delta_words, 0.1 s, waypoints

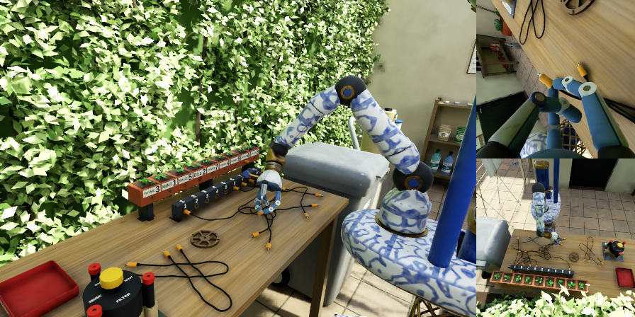R 107 499 916, -24 70 -67, 45 69 57, 14, tips 0 29 102, 8 -1 143, -8 0 143. Base. Camera 602, 1 32 95, 100 -4 0

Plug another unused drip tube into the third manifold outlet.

R left 16 away 16 tipnear 2 cw 11 tipleft 1 open 1t500499499i483499491m517498491 B500500500
